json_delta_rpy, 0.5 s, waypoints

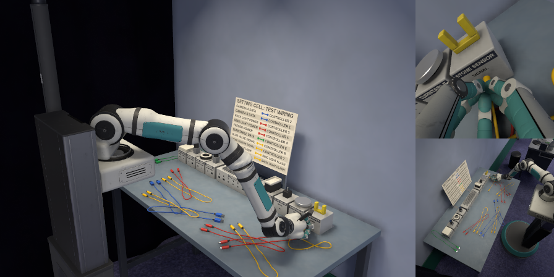R 711 -364 866, 92 8 -38, -38 -3 -92, 6, tips 0 -11 147, 10 -3 147, 9 11 148, -4 6 145, -11 -4 148. Base. Camera -475 -1173 1748, 60 73 -34, 77 -64 0

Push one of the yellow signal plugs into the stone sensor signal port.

{"arm": {"position": {"x": -3.2, "y": 1.0, "z": -0.8}, "rotation": {"roll": 0.1, "pitch": -0.1, "yaw": 0.1}, "thumb": {"thumb_x": 0.0, "thumb_y": -1.0, "thumb_z": -0.4}, "index": {"index_x": 1.6, "index_y": -1.2, "index_z": 0.3}, "middle": {"middle_x": -2.0, "middle_y": -1.1, "middle_z": -0.7}, "ring": {"ring_x": -2.9, "ring_y": 3.3, "ring_z": 1.7}, "little": {"little_x": -0.2, "little_y": 0.6, "little_z": -0.8}}, "base": {"forward": -0.3, "left": 0.1, "turn_left": 0.0}}
